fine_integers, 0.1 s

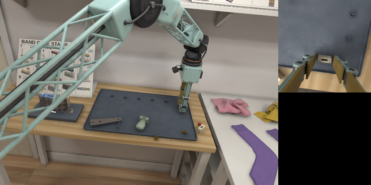R 815 -616 43, 0 0 -100, 100 0 0, 56. Base. Camera -104 -395 644, 86 1 -52, 6 -100 8
81547,-61644,4326,-22219,-22209,-13,5605,0,0,0

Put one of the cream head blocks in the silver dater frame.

81545,-61647,3812,-22246,-22237,-21,5605,2,3,0
